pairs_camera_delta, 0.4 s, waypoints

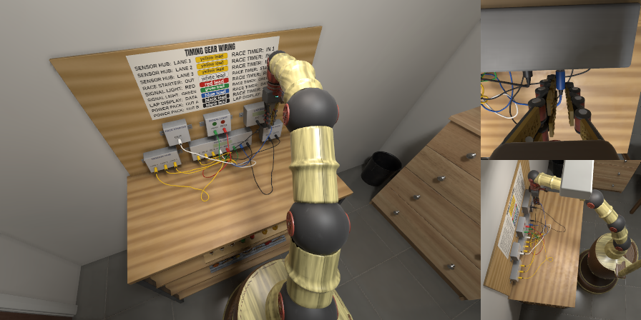R 145 -184 931, 1 68 74, 93 -28 25, 12. Base. Head -22 48. Camera 779, 0 -67 -74

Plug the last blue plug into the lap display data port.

position x=-4 y=-8 z=+6 rotation rx=-0.1 ry=-0.4 rz=-0.4 grip=-12 | base forward=+0 left=+0 turn_left=+0.0 | head pan=+0.2 tilt=+0.0
